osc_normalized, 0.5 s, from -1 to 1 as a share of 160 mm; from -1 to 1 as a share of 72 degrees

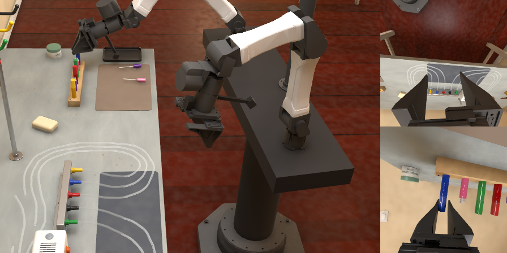R 674 -319 85, 93 -2 -36, 1 100 -4, 21. L 362 360 198, 28 2 -96, -8 100 0, 75. Camera 713 1489 1163, -21 -76 -62, -97 22 5

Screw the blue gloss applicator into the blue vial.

[-0.084, -0.025, -0.021, 0.026, 0.010, 0.046, 0.46, -0.001, 0.001, 0.000, 0.000, 0.000, 0.000, -1.00]
